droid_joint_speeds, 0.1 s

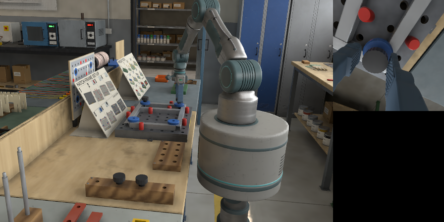R joints 46 49 87 0 44 103, 467 -445 101, 0 0 -100, 52 -86 0, 47. Torso joints 254. Base. Camera -217 1200 598, 40 -86 -31, -90 -43 2

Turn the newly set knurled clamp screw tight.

[-0.08, 0.00, 0.03, -0.04, -0.04, -2.09, 0.48, 0.000, 0.000, 0.000, 0.00]
